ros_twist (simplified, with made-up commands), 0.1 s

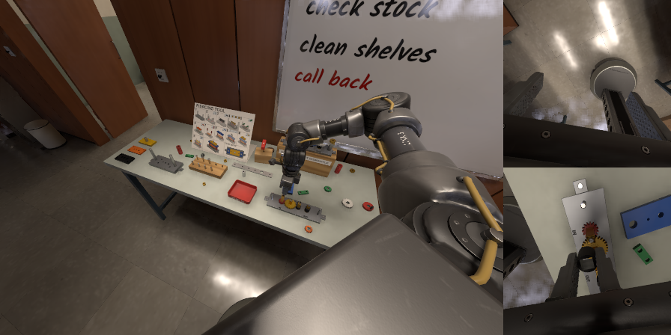R 453 -391 132, 0 0 -100, 64 -77 0, 23. L 465 425 471, 0 0 -100, 0 -100 0, 110. Base. Head -28 46. Camera 119 -40 752, 62 -32 -72, -47 -88 0

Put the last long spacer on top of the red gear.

right_twist: {linear: {x: 0.006, y: 0.002, z: -0.004}, angular: {x: 0.00, y: 0.00, z: 0.00}}
right_gripper: {position: 0.013}
left_twist: {linear: {x: 0.000, y: 0.000, z: 0.000}, angular: {x: 0.00, y: 0.00, z: 0.00}}
left_gripper: {position: 0.110}
cmd_vel: {linear: {x: -0.011, y: 0.000}, angular: {z: -0.04}}
head: {pan: 0.00, tilt: 0.00}
